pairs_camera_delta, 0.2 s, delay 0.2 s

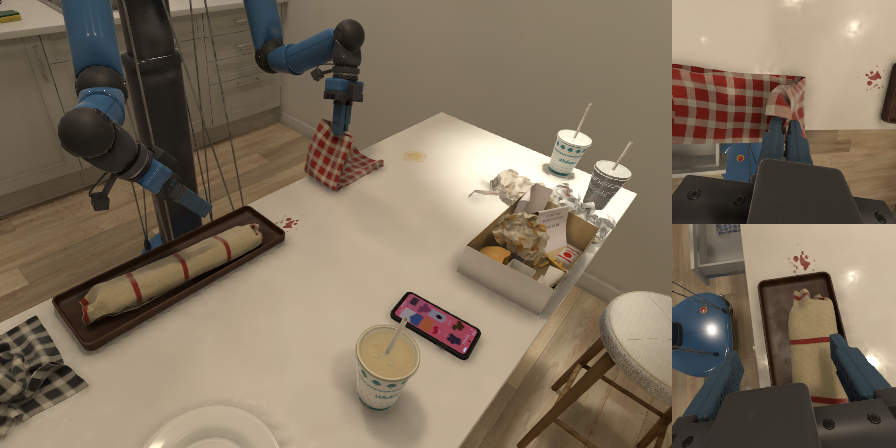R -286 -50 842, 41 40 82, 73 40 -56, 94. L 12 -240 1112, -9 95 29, -69 15 -71, 7. Base. Camera 1560, 9 -77 -63

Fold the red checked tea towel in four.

R: position x=+0 y=+0 z=+0 | L: position x=+30 y=-3 z=+37 rotation rx=-4.2 ry=-3.3 rz=+5.7 grip=-2 | base forward=+0 left=+0 turn_left=+0.0
